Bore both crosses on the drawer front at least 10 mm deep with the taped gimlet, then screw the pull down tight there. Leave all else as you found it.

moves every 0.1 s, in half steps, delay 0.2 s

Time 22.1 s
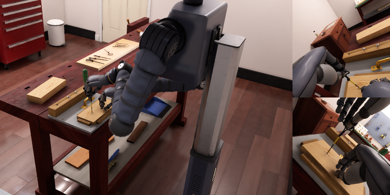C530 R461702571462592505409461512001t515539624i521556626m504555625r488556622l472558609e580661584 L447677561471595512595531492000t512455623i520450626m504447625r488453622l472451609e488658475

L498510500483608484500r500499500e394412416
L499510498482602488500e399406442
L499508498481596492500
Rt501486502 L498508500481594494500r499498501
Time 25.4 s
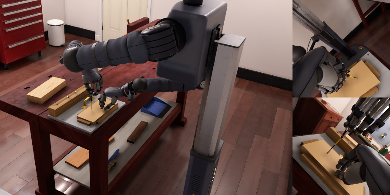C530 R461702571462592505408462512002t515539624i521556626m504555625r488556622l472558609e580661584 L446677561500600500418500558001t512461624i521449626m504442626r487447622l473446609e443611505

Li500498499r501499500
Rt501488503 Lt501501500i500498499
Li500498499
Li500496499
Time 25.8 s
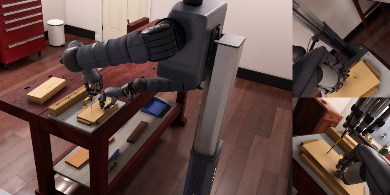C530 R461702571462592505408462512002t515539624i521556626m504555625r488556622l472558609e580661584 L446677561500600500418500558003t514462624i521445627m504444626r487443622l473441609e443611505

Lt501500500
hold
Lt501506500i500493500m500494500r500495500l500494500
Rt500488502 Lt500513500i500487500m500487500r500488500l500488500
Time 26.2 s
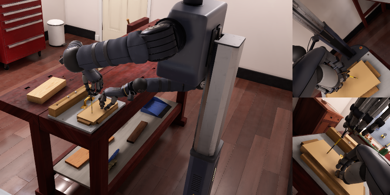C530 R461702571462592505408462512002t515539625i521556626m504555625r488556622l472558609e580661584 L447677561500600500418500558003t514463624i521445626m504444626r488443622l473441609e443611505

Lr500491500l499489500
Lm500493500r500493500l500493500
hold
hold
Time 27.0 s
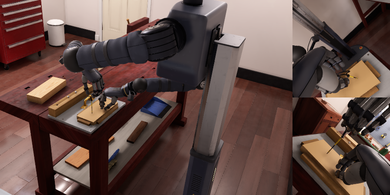C530 R461702571462592505408462512002t515539624i521556626m504555625r488556622l472558609e580661584 L447677561500600500418500558030t515476624i521431625m504431625r488431622l472429609e443611505

L498470500
L498484500
hold
Rt501489503
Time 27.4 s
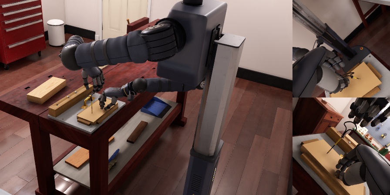C530 R461702571462592505408462512002t515539623i521556626m504555625r488556622l472558609e580661584 L447670561500600500418500558030t515476624i521431625m504431625r488431622l472429609e441608504

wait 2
Rt501489503
L498502501
hold
Rt501489503
hold
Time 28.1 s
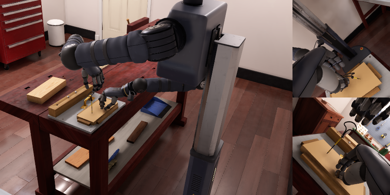C530 R461702571462592505408462512001t515539624i521556626m504555625r488556622l472558609e580661584 L446670561500600500418500558030t515476624i521431625m504431625r488431622l472429609e441608504

hold
R509488516500498498500t501484503i500503500m500504500r500504500l500504500 L491498488500472500500t500497500i500501500m500501500r500501500l500501500e489496469
R517458533501492496500t501483503i500504500 L482494471500442500500t501492498i500503499m500502499r500503500l500503500e480498434
R515430542503472488500t499484501i500508500m500508500r500508500l500508500 L478490460500422500500t500498500i500501500m500501500
R515414542503452480500t499503498i500504500m500503500r500503500l500503500 L479490456500414500500t500495499i500503500m500502500r500505500l500505500
R514414544503438476500t499504498i500506500m500506500r500506500l500506500 L477490456500412500500t500500501m500503501
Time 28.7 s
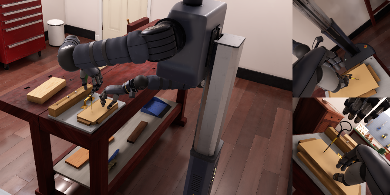C530 R463698575463593504408463509017t516526627i521558626m504558625r488559622l472561609e581661590 L445669558500600500408500540026t515473624i521432625m504432625r488432622l472430609e439607497

R513422540506434475500t500503498i500506500m500506500r500506500l500506500 L477490458500414500500t500498500i500504500m500505500e502500385
R509428533508430475500t500502499i500503500m500503500r500503500l500503500e425394639 L479492458500414498500i500501500m500501500r500503500l500503500e508496385
R496442516509422479500t500498499i500504500m500504500r500504500l500504500e414408595 L483502459505404497500t500499500i500502500m500504499e522498378
R482454500508412485500e401430553 L489512458509396496500i500501500m500501500r500504500l500504500e536500371
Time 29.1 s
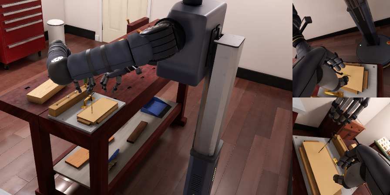C530 R466681583478598496407478470023t515527625i521565626m504565625r488566622l472568609e570645630 L440667549499600500403499477020t515470624i521435625m504435626r488437622l472435609e438609473

R471466485509406490500m500502500l500502500 L492518463512392494500t500495499i500503499m500503499e546496373
R466472478508406494500 L495524468512392494500t500497500i500504500m500505500r500505500l500505500
R470480481507420496500 L499524477512406494500t500497500
R475484486505434497500 L504522484513424497500t500498501i500503501m500504501
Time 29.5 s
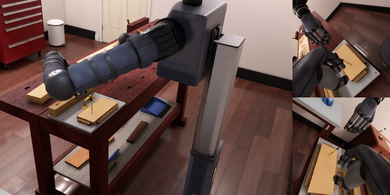C530 R464671584493600495441492419029t515525624i521569626m504569625r488569622l472571609e550630643 L437669541501600505445504416016t515468624i521437625m504438625r488441622l472439609e444608446

R478488487505440497500 L507522489513432499500t500497500i500504500m500503500e544522453
R481492483505448497500 L515526497512440501500t500497500i500504500e553552465
R485498478504454499500 L526532504514450503500t500497499i500502499m500502499e561572477
R485500476502458499500 L529534509515454506500t499500500i500501500m500501500
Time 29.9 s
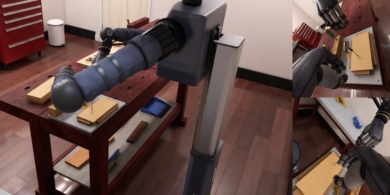C530 R458667581498600497491497400029t515525624i521569626m504569625r488570622l472571609e530625638 L437674537498599513504513401007t515465624i521441626m504443626r488444622l472442609e454609432

R485500478502460499500 L528536511517454506500t500498500i500501500m500501500
R483502476502458500500 L529540515517454508500t500493498i500504499m500502499
R480508462502446500500 L535558525516450510500t500501500i500501500m500499500
R477512449500436500500 L538570531518448510500t500499500i500501500m501500500
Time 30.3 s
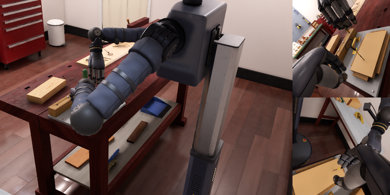C530 R455667576500600499523499403029t515525624i521569626m504569625r488570622l472571609e517622630 L442680539489597522538525411003t515463624i521444625m504445625r488444622l472442609e468625428

R479512450500442500500 L528572531513464507500t500496499i500503499m500501500
R482510461500454500500 L513564532503484503500t501489496i500506498m500503499
R488506479502472500500 L504552526t500502501i500498500m500499500
L500540516i500498501m500498501
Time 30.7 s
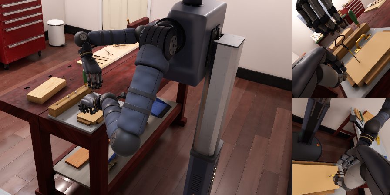C530 R450669567500600500561500421029t515525624i521569626m504569625r488570622l472571609e503619615 L449693545475593528562537431000t515460623i521446625m504446625r488444622l472442609e496648437

L501530506
L501520502
L502514499t500503501
hold
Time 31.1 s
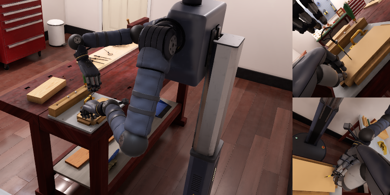C530 R449670564500600500571500429029t515525624i521569626m504569625r488570622l472571609e499617610 L449702548474593528563538432000t515459624i521445625m504445625r488444622l472442609e501653442

Lt501507503
Lt501508503
Lt501509503
L500512500t501510503
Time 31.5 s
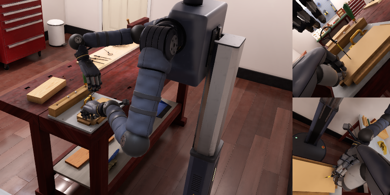C530 R449670564500600501571500429029t515525624i521569626m504569625r488570622l472571609e499617610 L449702548474593528563538432000t515457623i521445626m504445625r488444622l472442609e501653443

Lt501511503
R495502503 Lt501512503
Lt501513503
hold
Lt502514503
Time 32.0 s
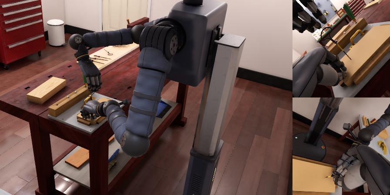C530 R449670564500600501570500429029t515525624i521569626m504569625r488570622l472571609e499617610 L449702548474592528563538432000t515457623i521445626m504445625r488444622l472442609e501653443

Lt502515503
R496510499498492500500
R489530495497472497500e478484460 Lt502515503
R487544495495466497500t500505500i500494500m500495500r500495500l500495500e469476448 Lt502516503
R491542496e480484464
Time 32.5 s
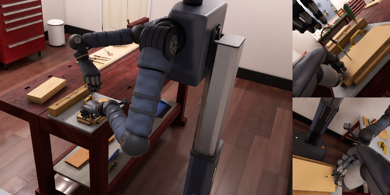C530 R449671564500600500572500431029t515525624i521569626m504569625r488570622l472571609e499617609 L449702548474592528563538432000t515459623i521445626m504445625r488444622l472442609e501653443

R498534500500496500500i500494500m500495500r500494500l500495500e491498484 Lt502516504
R502524500t500504500i500494500m500495500r500494500l500495500e497500493 Lt501517504
R501514502i500494500m500495500r500494500l500495500
R498504501500502500500t500503501i500494500m500495500r500494500l500495500 Lt501518504
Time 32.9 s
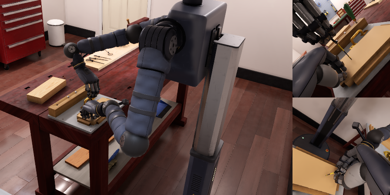C530 R447679563502600498582497442020t515529624i521563626m504564625r488565622l472567609e494614601 L449702548474592528563538432000t516459623i521445626m504445625r488444622l472442609e501653443

Rt500503501i500493500m500495500r500494500l500494500
R498500500500504500500t500504500i500494500m500495500r500494500l500494500e498492508
R500500500t500507500i500494500m500495500r500494500l501494500e500492510 Lt501518504
R500500502500504500500t500507499m500494499l501495500e501496506 Lt501519504
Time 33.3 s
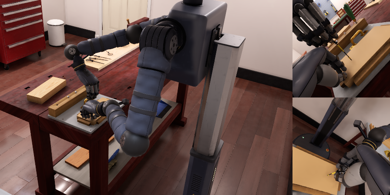C530 R447681563502600498581498442010t515532625i521556626m504558626r488557622l472560609e494614600 L449702548474592528563538432000t515460624i521445626m504445625r488444622l472442609e501653443

R500502502500504500500t500506499
R500504502500504500500t500502499i500498499m500499499
R502506499500524500500t501510496i499493497m500498499r500495500l500495500 Lt502520503
R506508493503564503500t501515495i499491497m500497499l500496500
